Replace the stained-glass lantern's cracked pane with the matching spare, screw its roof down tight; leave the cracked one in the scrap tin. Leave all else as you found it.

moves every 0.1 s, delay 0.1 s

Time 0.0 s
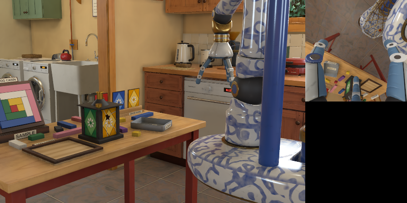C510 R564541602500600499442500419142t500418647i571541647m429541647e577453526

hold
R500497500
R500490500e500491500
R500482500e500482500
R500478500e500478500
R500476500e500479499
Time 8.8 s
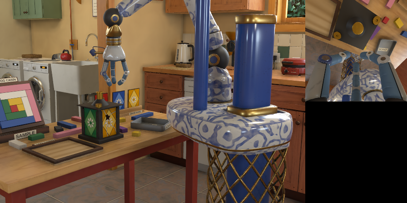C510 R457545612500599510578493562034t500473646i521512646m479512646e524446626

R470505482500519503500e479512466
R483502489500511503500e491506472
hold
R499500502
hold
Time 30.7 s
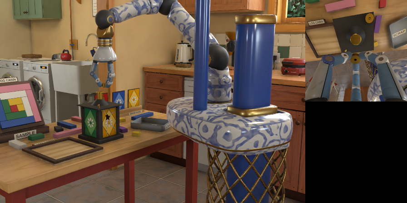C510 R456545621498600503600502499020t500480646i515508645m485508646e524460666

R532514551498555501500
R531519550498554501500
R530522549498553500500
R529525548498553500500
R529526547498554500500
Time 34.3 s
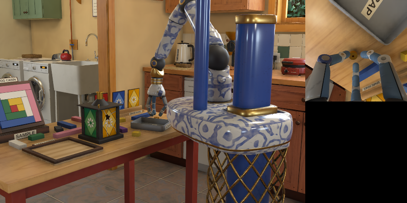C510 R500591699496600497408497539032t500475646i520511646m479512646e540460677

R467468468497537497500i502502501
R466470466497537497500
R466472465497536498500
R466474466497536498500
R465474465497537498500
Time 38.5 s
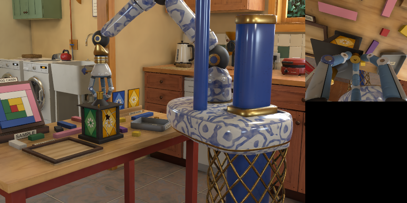C510 R446565641501599490561507579023t500479647i510518645m487508644e511456638

R498499499499446506500t500510496i495485495m507496497
R499500499499448505500t500510496i496490496e503503517
R499499499500460504500i495491496m506495496
R500499499500474503500i494492496
R500500498499481502500m506494496
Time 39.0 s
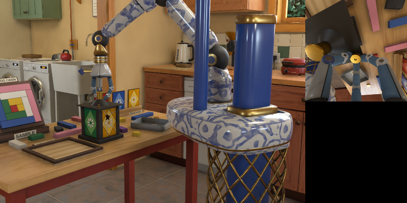C510 R445565641501600490487510599019t500480646i510514644m487508644e512457645

R500500499499482502500
R500499499500482502500
R500499498500480502500
R500500498499467503500t500508496i495493497m505494497
R500500499499453504500t500508496i494493496m507493496
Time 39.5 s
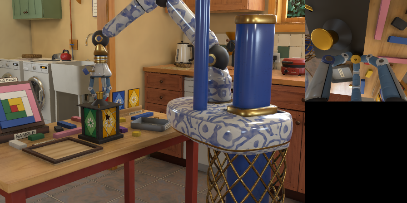C510 R445565641501599490442509581019t500481646i509515644m487508644e513458648

R500499498500446505500
R501500498500446506500
R501500498499445506500i495494497
R501500498499445505500e503509520
R501500498499445505500
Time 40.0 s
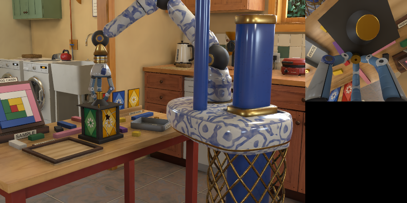C510 R444564640500599490400500500019t500481646i508515644m485508644e514462657

R501500498500446505500
R502500498500445505500
R502500498499445505500
R502500498499445506500
R502501499499445506500t500508497i496495497m511494494
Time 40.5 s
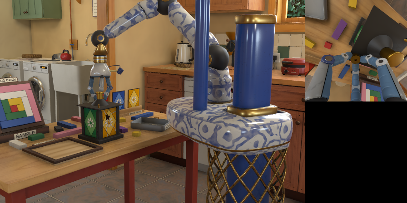C510 R444564640501599490450492414020t500480646i507515644m484507645e515467666

R501501499500446505500e501515519
R501500499500445505500
R501500498499445506500
R501501498499445506500
R501501498499446506500
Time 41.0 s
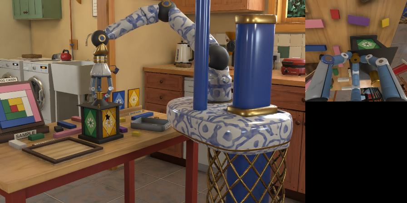C510 R445564640501599490550491414019t500480646i508514644m485507644e516474675

R501500499499445506500
R501500499500445505500e500519515
R501500498500445505500
R501501498499445506500
R501501498499449506500
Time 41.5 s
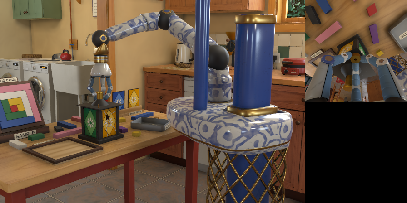C510 R445564640501599490599500512018t500481646i508516644m487506644e516484682

R500500500500468503500
R500500501500489501500t500506497i497492498m508497496
hold
hold
Rt500503499i499496499m504499498
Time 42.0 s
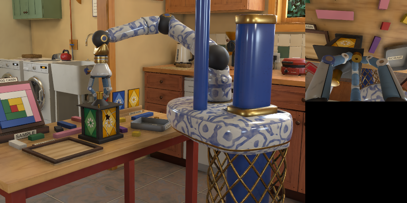C510 R445564640501599490592503540017t500482646i507516643m488504643e516486684

R499500501500504499500t500501500i500501500m501500500
R499500501500513498500t500499500i501501500m499501500
R500500501500524498500t500499500i502501500m499501500e500496498
R500499501500539496500t500498500m499501500
R499499502500551494500t500498500i502501500m498501500
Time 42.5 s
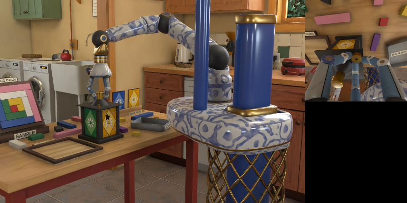C510 R445564640501599489599501513022t500479646i508518643m485506644e516483682

R499498502500556494500t500499499i502501500m499500499
R500498501501556494500m499499499
R500499500501557494500e500484486
R500499500500558494500m501498499
R500499501500558494500
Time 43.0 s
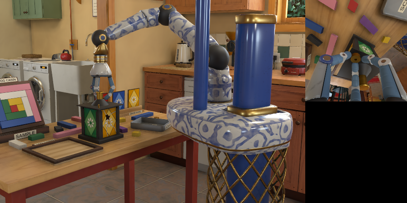C510 R445564640501599490559491420026t500478645i510519643m482507644e516474675

R500499501500558494500
R500500500500557494500m503498498
R501500501500557493500
R501500501500557493500e498489485
R501499500500558494500
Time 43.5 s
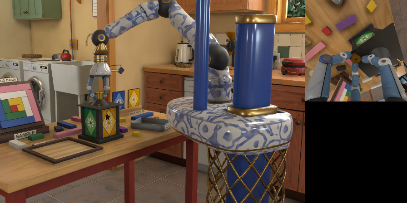C510 R445564641501599489454491412026t500478645i510519643m482506643e515466665

R501499500501558494500m503498499
R501500500501557494500m504497499
R501500500500557494500
R501499500500557494500
R500499500500557494500
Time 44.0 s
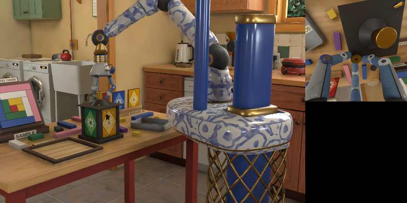C510 R445564641501599490400501502025t500478645i510519643m484506643e514460655

R500500500500557494500e498495486
R501500500500557494500
R501500500501557494500m503498498
R500499499501558494500
R500499499500558495500
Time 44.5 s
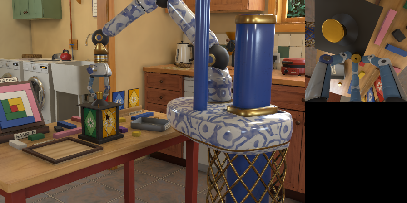C510 R445564641501599490457510590024t500478645i510519643m485506643e513457646

R500500500500557495500
R500500500501556494500
R499499500501557494500m502498499e497499488
R499500499500558494500t500501500
R500501500500557494500
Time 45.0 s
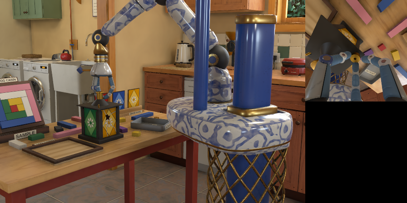C510 R445563641501599490562508578025t500477645i510519643m484508643e511456638

R499501500501556494500t500497501i510492503m496503503
R499501500501556495500t500501500i506490502m500501502
R500502500500554495500t500505499i499490499m505498499e495501482
R500501501500533496500t500509497i491492495m511494495
R500500500501513498500i492495496e497501490
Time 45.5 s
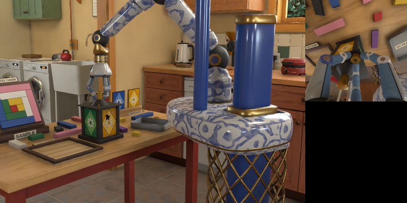C510 R445564640501599489599498488022t500480645i515509645m483510645e509457630

R500500501t500507497i491495496m510493495
Rt500506498m510492495
hold
Ri492497496
R500500500500495501500
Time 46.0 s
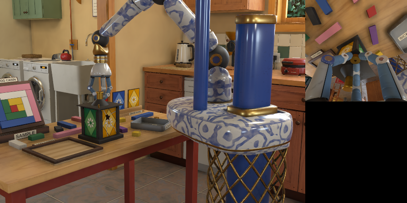C510 R445564640501599490598497482020t500481645i514508644m484510645e509457629

R500500500500476503500
R499500500500455504500t500504498i494497497m508493496
R499500500500446505500t500503499i495498499m508495497
R500500500499446505500t500504498i494497498m509495496
R500500500499445505500t500506498i493496497m510494495
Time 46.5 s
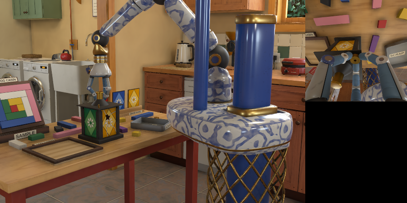C510 R445564641501599490588504548021t500481645i514509645m483509645e510456634

R500501499499445506500t500507497i492496496m510494495
R500500499499445506500i492497496
R501500499500444506500m510495496
R501500499500445506500
R501500499499445505500
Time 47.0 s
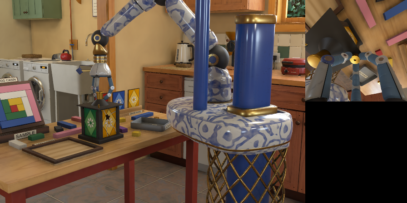C510 R444564641501600490500510600020t500480646i514508645m485509645e512457641

R501501499499445505500
R502501499500445506500
R502501499500445506500
R502501500499445505500i490495495m508494496
R501501500499445505500
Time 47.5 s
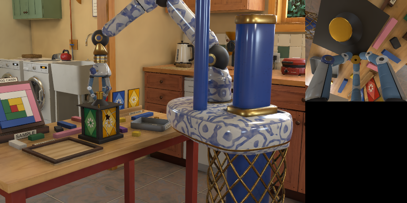C510 R444564640500600490413505549020t500481645i515509645m485510645e513458649

R502501500500444505500
R502501500500445505500
R501501500499445505500
R501501500499445505500
R501501500499445506500e503510521
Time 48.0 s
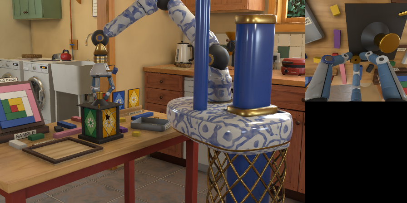C510 R445564640501599490415495447020t500482645i515509645m485510645e514462658

R501501500500444506500
R501501501500444506500
R501501500499445505500
R500501500499445505500
R500501500500445506500
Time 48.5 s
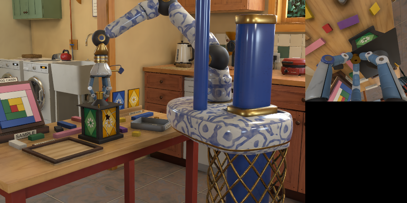C510 R445564641501599490505490401020t500482645i514509645m484509645e515468668

R500501500500444506500
R500501499499445505500t500505498m510495495e501518519
R499501499499445506500
R499501499499445506500
R500501498500444506500
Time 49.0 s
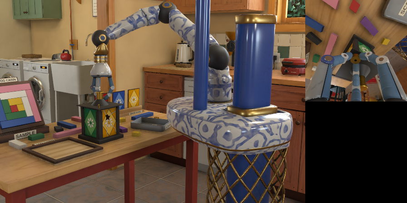C510 R445564641501599490594496467020t500481645i514509645m484509645e516476677

R499501498500445506500
R500501498499449505500
R500501498499468503500
hold
hold
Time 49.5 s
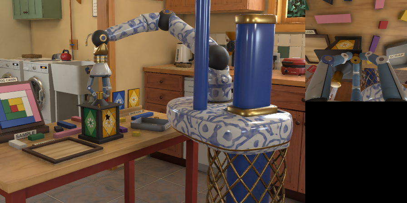C510 R445564641501599490593503536020t500481645i514509644m484509645e516482681

hold
R500500500500500500500
hold
R500500499
Rm511496496
R500500500500500500500
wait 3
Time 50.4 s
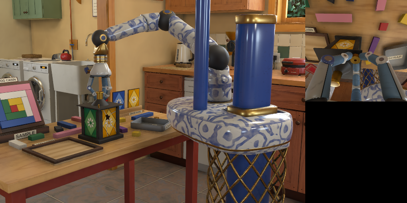C510 R445564641501600490593503537020t500481645i514509644m484509646e516482681

R500500498500501500500t500504498i494496497m508497496
R500501497499504499500t500501499i498499499m502499499
R500501497499513498500t500499500i500501500m499500500
R500501498500523498500t500498500i500501500m498500500
R500500499500537496500t500498500i500501499m497501500
R500498499500549495500i500500499
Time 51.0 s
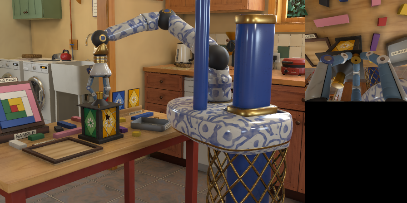C510 R445564641501599490599500510024t500479645i516511645m483510646e516479679

R500498500501554494500
R501498500500555494500e500485487
R500498500500555495500
R500499501501555494500
R500499500500555494500t500499501i501501501m499501501
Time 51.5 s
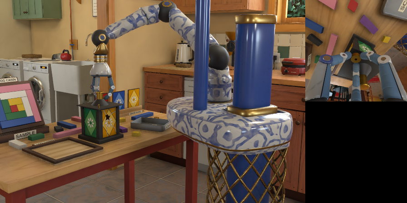C510 R445563641501599489559491420026t500478645i517511644m481511646e516470670

R500500501500555494500t500498501i503501502m498501501
R501500501500555494500
R500499500500554494500
R500499500501554494500i502501501
R500500500501555494500t500499501e498492485
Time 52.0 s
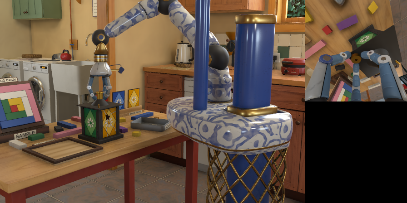C510 R445563641501599490449491414031t500477646i519512646m479512647e515463661

R500500500500554494500
R500499501500554495500
R500499501500555495500i501500500
R501500500500555494500
R500500500500555494500
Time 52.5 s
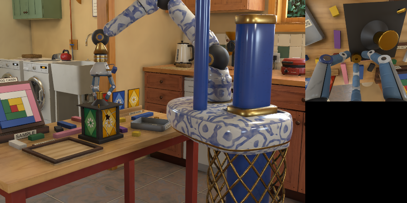C510 R445563641501599489400500491032t500476647i521512647m479512647e514459652

R500500501501555494500
R501500501501555494500
R500499500500554495500
R500499500500554495500
R500500500500555494500
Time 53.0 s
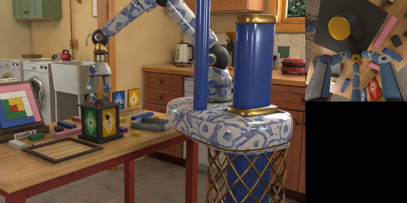C510 R445563641501599489443509582033t500476647i521512647m479512647e512457643

R500500500500556494500
R500501500501555495500t500501500i499499500m501500500
R501501501501555495500
R501501500500550495500t500503500i497499500m502499500
R500501500500532496500t500505500i495498500m504497500
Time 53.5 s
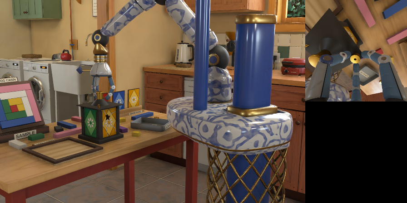C510 R445564641501599489544509589031t500477647i520512647m480512647e511456636

R500501500500512498500t500505500i495497500m504497500
Rt500501499i498499499m501499499
Rt500504497i496497497m504498497
Rt500507496i492495495m508495495
Rt500509496i490494495m510494495
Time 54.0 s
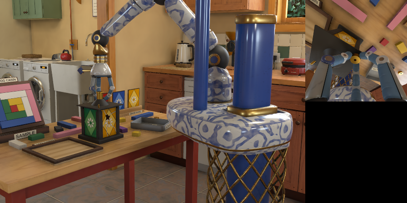C510 R445564640501599489561508579021t500480646i515509645m484509645e510456635

R500499501500496501500
R500499501500476503500t500509497i492495496e503499509
R500498500500454505500
R500498500500445506500
R500499500500444506500
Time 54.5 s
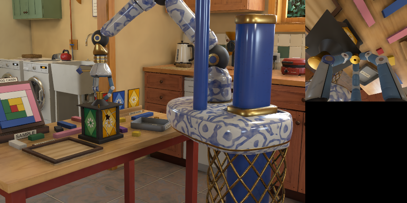C510 R444564641501599490507510599020t500480646i514509645m485508645e511456640

R501499500500444505500
R501499500500443505500
R501499500500442506500
R501499500500443506500i492493495m507495496
R501499500500443505500
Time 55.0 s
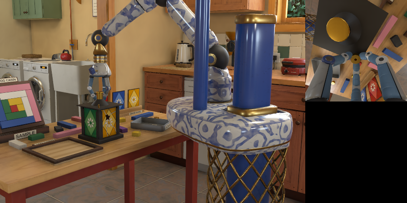C510 R444564640500600491414505551020t500481646i515509646m486509645e513458647

R501500500500444505500
R501500500500443505500
R501499500500442505500e503507519
R501499500500443505500
R501500500500443505500
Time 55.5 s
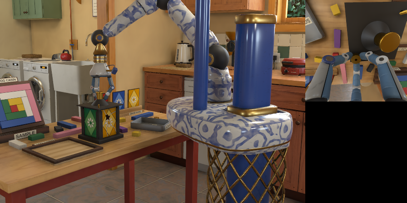C510 R444564640501600491415496447020t500482646i515510646m486510645e514461656

R501500500500444505500i491492495m507493497
R501500500500442505500
R501500500501442505500
R501500500501443504500
R500500500500443504500t500507497i493491495m508493495
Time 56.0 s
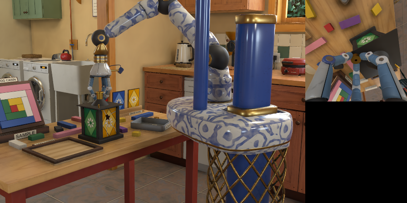C510 R445564640501600493508493401020t500482646i514510645m484509646e515466665

R500500500500443504500e501515519
R500500500500443504500
R500499499500443504500
R500499499500444504500
R500499499500443504500
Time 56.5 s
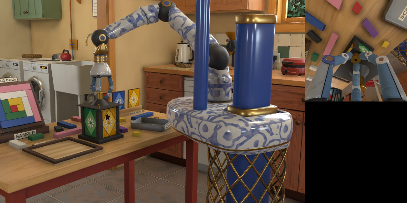C510 R445564641501600494593497462020t500481646i514509645m485509645e515474674

R500499499501443504500
R500499499501446503500e499517512
R499497499500467502500
R499496499
R500496499
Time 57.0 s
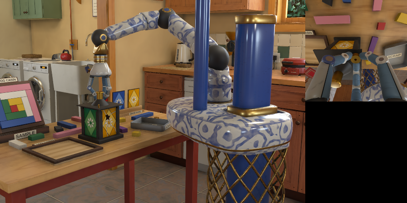C510 R445563641500600495594501534020t500481646i515509645m485509645e515480679

hold
hold
R500500500500500500500
hold
hold
hold
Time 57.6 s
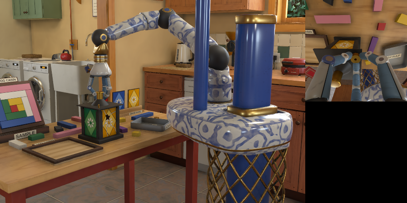C510 R445563641500600495594502534020t500481646i515509645m485509645e515480679

R500500500
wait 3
R500499500m507494496
R500498499500501500500t500504498i497496498m503497498
R499497498500504500500t500499500i500501500m500501500
R499497498500512499500i501500500m499500500
R500498499500523498500t500498500i501500500m498500500
R500501501498537497500t500497500i501500499m498500500
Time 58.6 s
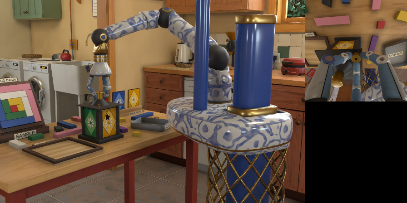C510 R445563641501600495598500521023t500480646i517510646m484510645e515478677

R500503501496549496500t500497500i501501499m498501500
R500501501497554496500
R500499500498555495500
R501499500499555494500i501501500m499501500e501488489
R500499501500555494500t500499500i502501501m498501501
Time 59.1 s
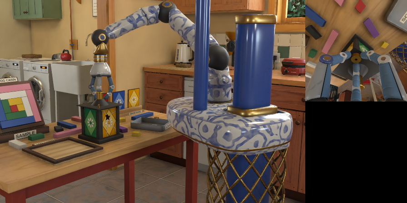C510 R445563640501599490573492432028t500477646i518511645m482511645e516471672

R500499501500554494500i502501501m498501501
R501499500500554494500i502501501m498501501
R500500500501554494500
R500500501501555494500
R500500501500555494500m499500500
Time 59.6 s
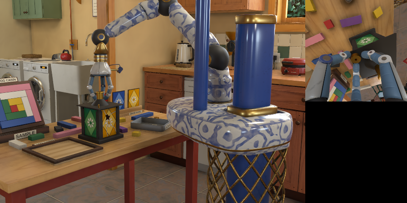C510 R445563641501599490477490403032t500476646i521512646m480512646e515464662

R500501500500554495500t500501500i499499500m500499500
R500501500501554494500t500503499i496498498m504497498
R500501500500551494500t500501500i499499500m502499500
R500500500500532497500t500504501i497498501m504498501
R501500501500512499500t500503501
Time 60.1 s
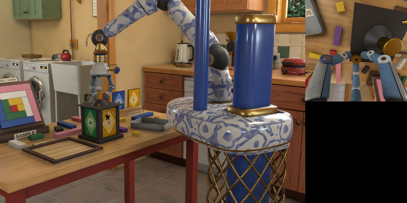C510 R445564641501599489406497466028t500478646i519511646m481510646e514460654

R501500500500503500500t500504500i496498500m503498500
R500500500t500502499i496498498m504498498
Rt500505498i492495496m508495496
Rt500508495i488493493m512493493
R500500500500496500500t500508496
R501499500501478502500i489494494m511494494e501504510
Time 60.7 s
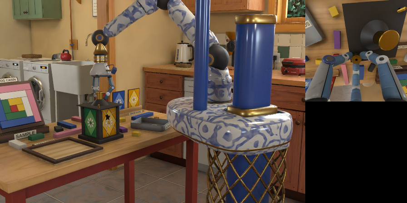C510 R444564641501599489405498469020t500482645i516509646m484509646e514460654

R501499500501458504500i490494495
R501499500500450505500
R500499500500448505500i491492495
R500499500500448505500
R500499500501448505500
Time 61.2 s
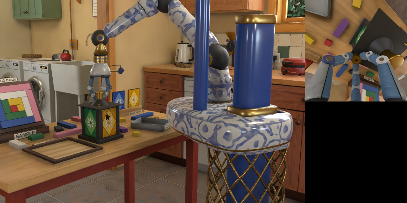C510 R445564641501600491457492410020t500482645i516510646m484509646e515465663

R500499500501448505500
R500500500501449504500
R500500500500448504500
R500500500500448504500
R500500499501448504500
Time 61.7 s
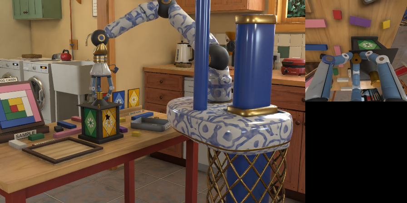C510 R445564641501600492553493415020t500482645i516509646m485509646e515470670

R500499499501449504500
R500499499500448504500
R500500499500448504500e500516514
R500499499501449503500
R500499499501452503500i489495495m509493495
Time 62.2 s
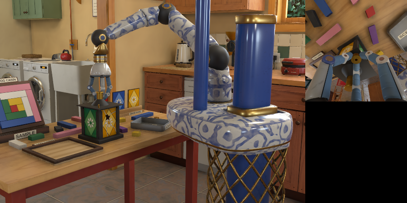C510 R445564641501600494600499498020t500482645i516509646m485509646e515478677

R499498499500470502500
R499496499
R500497499
hold
hold
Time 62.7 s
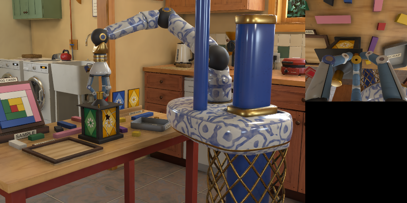C510 R445563641501600495594501534020t500482645i516509646m485509646e515479678

R507490506500509500500
R515483515501520499500
R529492529501534498500
R539506540501546498500i491493495e539479508
R542513544501550498500
